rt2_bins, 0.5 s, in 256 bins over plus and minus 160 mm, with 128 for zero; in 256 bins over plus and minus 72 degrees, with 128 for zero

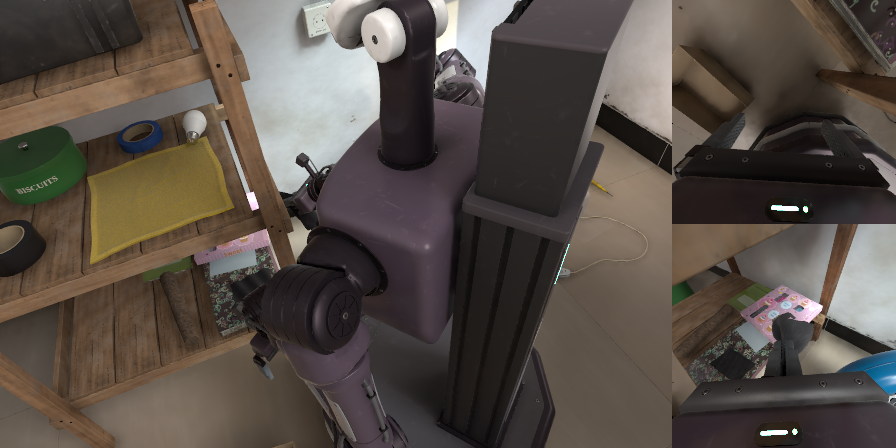R 502 -178 471, 83 8 -56, 9 -100 0, 4. L 322 134 309, 0 0 -100, 0 -100 0, 110. Base. Camera -180 444 1285, 46 -53 -71, -83 -54 -13

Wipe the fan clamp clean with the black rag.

0 128 128 128 128 128 128 253 128 128 128 128 128 128 0 114 122 127
